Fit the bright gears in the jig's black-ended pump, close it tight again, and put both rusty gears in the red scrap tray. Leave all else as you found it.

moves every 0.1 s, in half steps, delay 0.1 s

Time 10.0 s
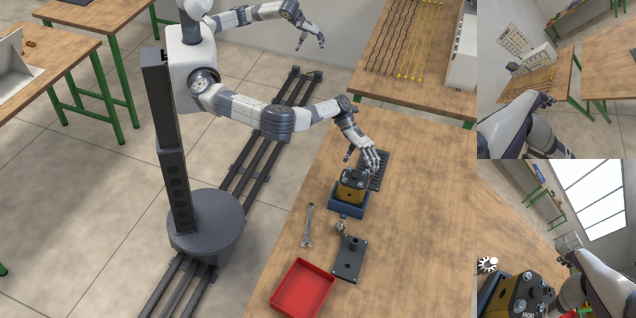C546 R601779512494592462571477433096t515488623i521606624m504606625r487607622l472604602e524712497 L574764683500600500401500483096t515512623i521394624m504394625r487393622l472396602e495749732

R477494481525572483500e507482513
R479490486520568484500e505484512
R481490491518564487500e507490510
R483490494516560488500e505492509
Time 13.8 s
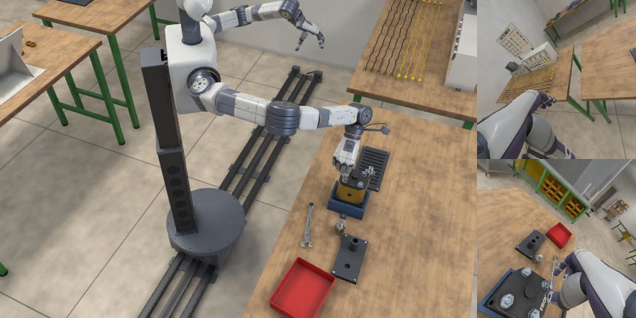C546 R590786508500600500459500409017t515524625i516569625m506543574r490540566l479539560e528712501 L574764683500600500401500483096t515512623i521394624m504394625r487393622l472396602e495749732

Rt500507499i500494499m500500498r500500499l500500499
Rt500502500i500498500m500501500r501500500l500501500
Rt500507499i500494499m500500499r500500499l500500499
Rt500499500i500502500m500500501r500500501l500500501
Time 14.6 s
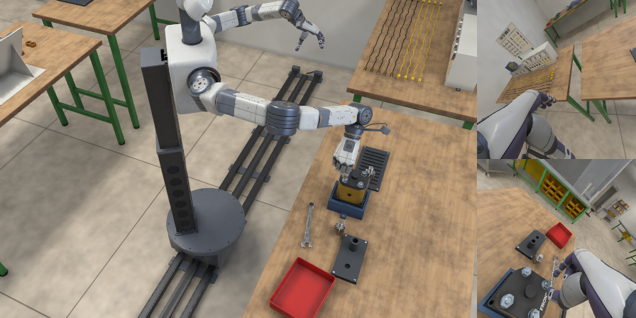C546 R590786508500600500459500409012t515528624i516566625m506543574r490540566l478539560e528713501 L574764683500600500401500483096t515512623i521394624m504394625r487393622l472396602e495749732

R501536499
R500530500t500504501i501493500
hold
R501504501500498500500t500505500
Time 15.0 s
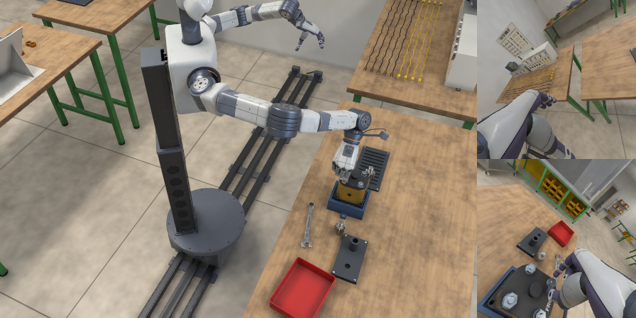C546 R590792508500600500459500409012t515528624i515566626m506543574r490540566l478539560e529716502 L574764683500600500401500483096t515512623i521394624m504394625r487393622l472396602e495749732

R500502500500496500500t500502499i500496499
R500502500500482500500t500506498i501492498m500500499r500500499l501500499
R500502500500458500500t501511497i502487496m500500497r500500497l501500497e476506471
R500502500500430500500t501514495i503484494e458514452
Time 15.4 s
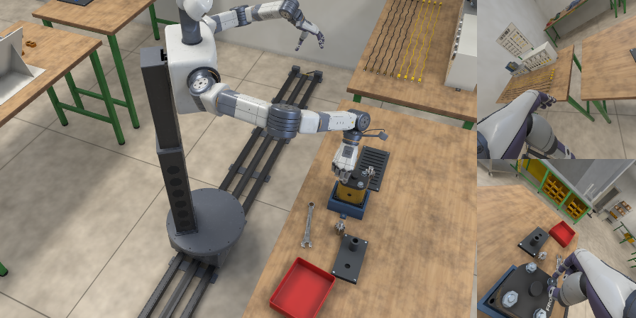C546 R590793508500600500463500407005t515532624i516561626m506543574r490540566l479539560e528716501 L574764683500600500401500483096t515512623i521394624m504394625r487393622l472396602e495749732

R500500500500406500500t501513496m500500497r500500497l501500497
R500500500500390500500m500500497r500500497l501500497e425528428
R501500499500382500500t500513496m500500497r500500497
R503502500501382499500m500500497r500500497l500500498
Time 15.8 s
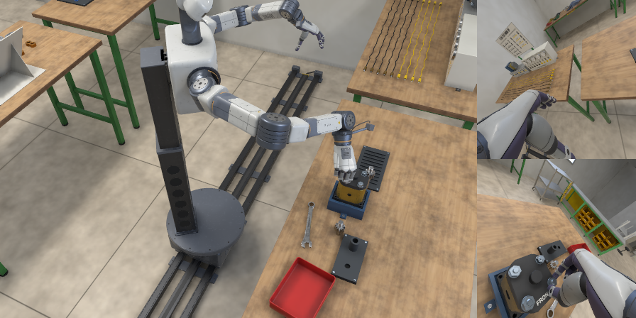C546 R590793508500600500510500400004t516533624i516560626m506543571r490540562l479539557e518719490 L574764683500600500401500483096t515512623i521394624m504394625r487393622l472396602e495749732

R501502501501382499500i502486495m500500497r500500497l500500498
R501502501501386499500
R500502500500392500500m500500497r500501498l500501498
R500502500501396499500
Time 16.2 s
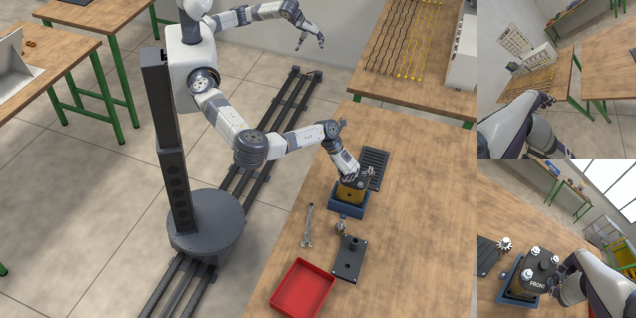C546 R590793507499600500584501445004t516533624i516559625m506544567r490540559l479539553e500724478 L574763683500600500401500483096t515512623i521394624m504394625r487393622l472396602e494749732

R499502501501408499500
R499502501503420500500m500501498r499501499l500501499
R500502500501424501500
R499502499501424501500
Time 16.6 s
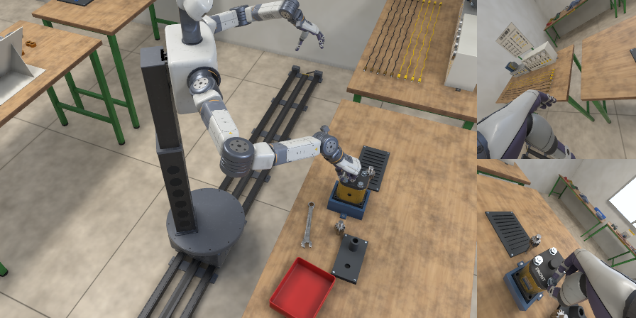C546 R590793508500600499600500506004t515533624i516560625m507544564r490541557l479540552e491727474 L574764683500600500401500483096t515512623i521394624m504394625r487393622l472396602e494749732

R499502499500426500500r500502499l500501499
R499502499501424499500
R499502499501418501500
R500502500501412501500e554508521
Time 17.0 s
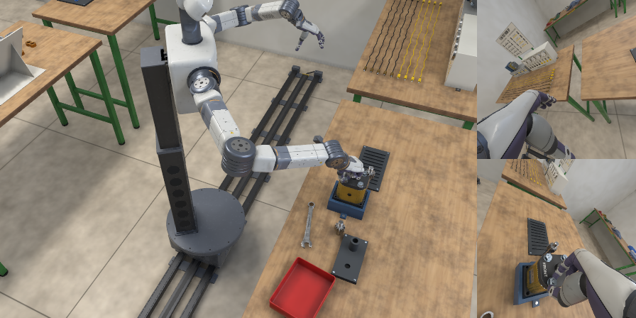C546 R590793508500600499587501549004t516533624i516560625m507545563r490542556l478542551e493727475 L574764683500600500401500483096t515512623i521394624m504394625r487393622l472396602e495749732

R500502500501404501500
R500502500501394501500
R500502500501410501500t500507498i501491497
R500502500501456501500t500501500i500499500
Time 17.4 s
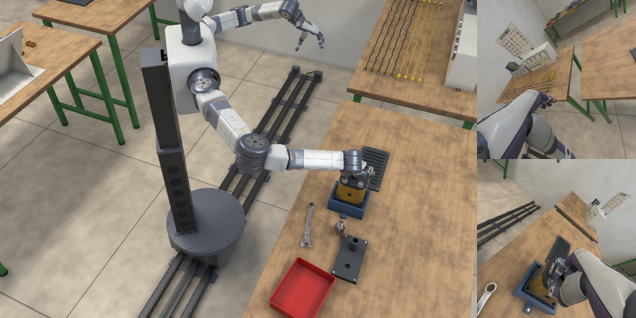C546 R590793508501600499534500594004t516533624i516560626m507545563r490543556l478542551e506729481 L574764683500600500401500483096t515512623i521394624m504394625r487393622l472396602e495749732

R499502499500512503500t500498500i500502500
R497502497499558501500t499497500i499504500
R499502499499584501500t500497500i500505500
R500502497500592500500
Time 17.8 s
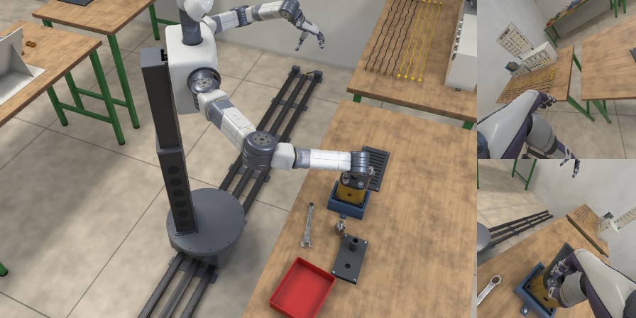C546 R590793508500600500524500597007t516531624i516561626m507545563r490543556l478542551e507729482 L574764683500600500401500483096t515512623i521394624m504394625r487393622l472396602e495749732

R501502499501592499500t500499500i500503500
R500502500501586499500e447496478
R500502500500582500500
R500502500500576500500
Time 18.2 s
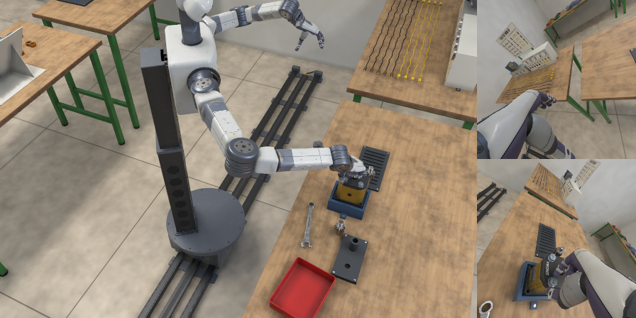C546 R590793507500600500580500561011t516528624i516565625m507545563r490543556l478542551e494729475 L574764683500600500401500483096t515512623i521394624m504394625r487393622l472396602e495749732

R500502500500574500500
R500502500500576500500i499501501
R501500499500580500500
R501502499499582499500
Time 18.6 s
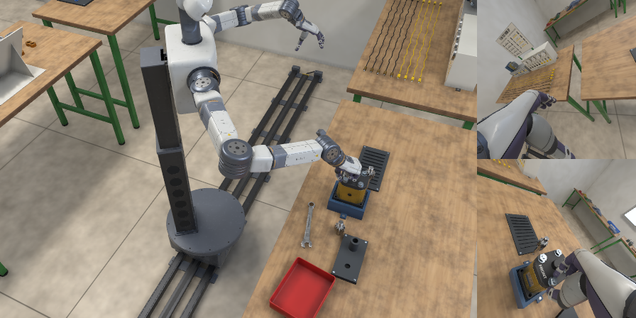C546 R590793508499600500599501513011t516528624i515565625m507545563r490543556l478542551e491729474 L574764683500600500401500483096t515512623i521394624m504394625r487393622l472396602e495749732

R501502499500592500500e542490516 Le501500499
R503502500499602501500
R501502499499614501500
R503502500499622501500
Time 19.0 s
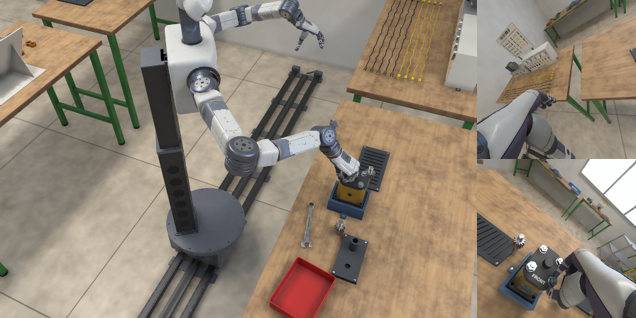C546 R590793508500600501588500453012t516528624i515566626m507545563r490543556l478542551e497727477 L574763683500600500401500483096t515512623i521394624m504394625r487393622l472396602e495749732

R500502500499626501500i500499499e599488561
R500502500500628503500t499501500i500497499m500499503r500499502l500499502
R500500500500616503500t499505500i501493500m500499512r500497510l501497509
R500502503500596503500i500495500
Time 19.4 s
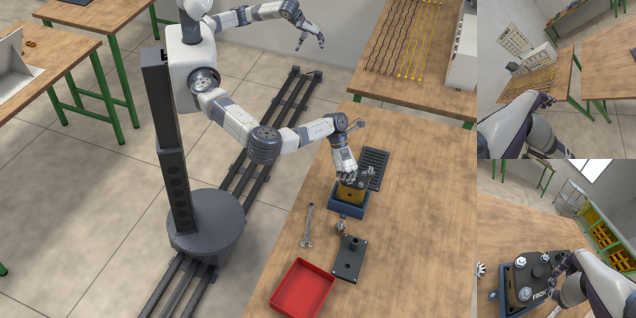C546 R590793507501600501525500403011t516528624i515565625m507544563r490543556l478542551e515726487 L574764683500600500401500483096t515512623i521394624m504394625r487393622l472396602e495749732

R497502503498566504500t500504500i501495500
R499500501500542503500t501503499i501495498m500501501
R499500501500520503500t502508498i502490497m500500497r500501498l500501498e514498515
R500502500500504500500t502513496i502486495r500500497l501500497
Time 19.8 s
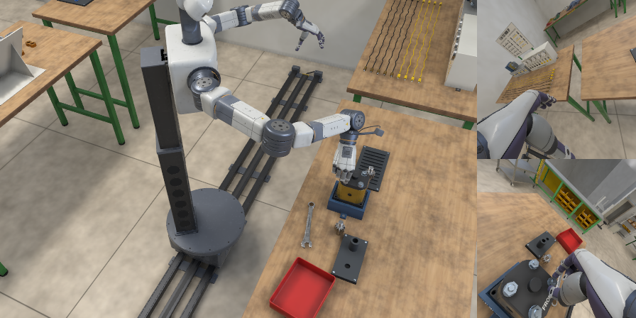C546 R590793508500600500475500403005t515532624i516561626m507544574r490540566l479539559e525728495 L574764683500600500401500483096t515512623i521394624m504394625r487393622l472396602e495749732

R500500500500480500500t502513496m500500497r500500497l501500497
R500500500500452500500t502513496i502485495m500500497r500500497l501500498
R500500500500420500500m500500497r500500497l500500498
R500500500500394500500m500500497r500500497l500500498e430490442
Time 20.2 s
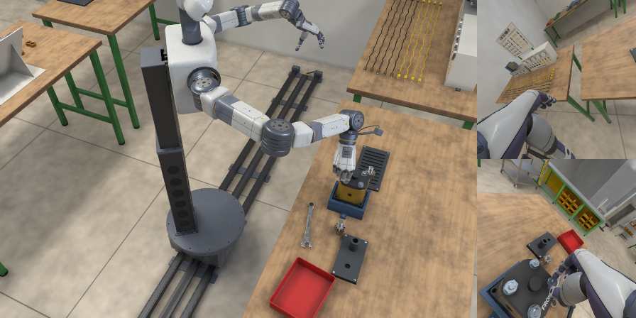C546 R590793508500600500486500401004t515533624i516560625m507544570r490540562l479539556e523727494 L574764683500600500401500483096t515512623i521394624m504394625r487393622l472396602e495749732

R500500500500378500500m500500497r500500497l500501498
R500500500500372500500
R500502500500374500500t500513496m500500497r500501498l500501498
R500502500500378500500
